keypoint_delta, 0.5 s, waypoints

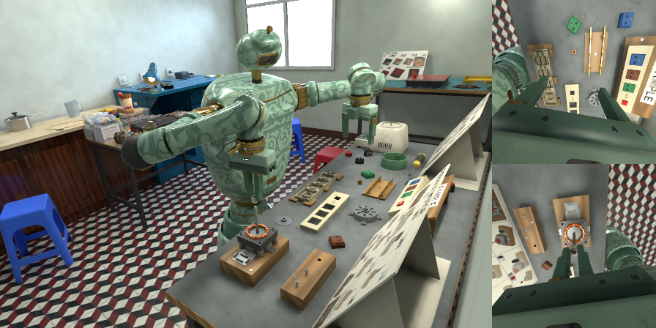R -10 381 695, 0 100 -1, -84 0 54, 15. L 367 376 1049, 1 100 0, 58 0 -82, 96. Base. Camera 581, -3 39 92, 100 8 0

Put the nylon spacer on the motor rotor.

R500539500488500508511500493 L500500500
